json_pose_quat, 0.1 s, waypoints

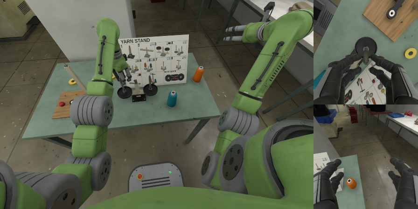R 622 -471 348, 83 -17 -53, -21 -98 -1, 116, tips 18 -66 147, 18 66 147, -18 66 146, -18 -66 147. L 594 116 162, -1 1 -100, 81 59 -1, 20, tips 19 18 147, 18 -18 146, -18 -18 146, -18 18 146. Base. Camera 103 -10 652, 53 -6 -85, -12 -99 0
{"right": {"position": [0.622, -0.471, 0.348], "rotation": [0.048, 0.870, -0.093, 0.482], "gripper": 0.116, "thumb": [0.018, -0.066, 0.147], "index": [0.018, 0.066, 0.147], "middle": [-0.018, 0.066, 0.146], "ring": [-0.018, -0.066, 0.147]}, "left": {"position": [0.594, 0.116, 0.162], "rotation": [0.008, -0.453, -0.892, 0.000], "gripper": 0.020, "thumb": [0.019, 0.018, 0.147], "index": [0.018, -0.018, 0.146], "middle": [-0.018, -0.018, 0.146], "ring": [-0.018, 0.018, 0.146]}, "base": [0.000, 0.000, 0.000]}

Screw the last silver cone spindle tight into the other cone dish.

{"right": {"position": [0.622, -0.472, 0.348], "rotation": [0.048, 0.869, -0.089, 0.484], "gripper": 0.117, "middle": [-0.018, 0.065, 0.147], "ring": [-0.018, -0.065, 0.147]}, "left": {"position": [0.600, 0.127, 0.162], "rotation": [0.005, -0.118, -0.993, 0.001], "gripper": 0.019, "middle": [-0.018, -0.016, 0.145], "ring": [-0.018, 0.017, 0.146]}}
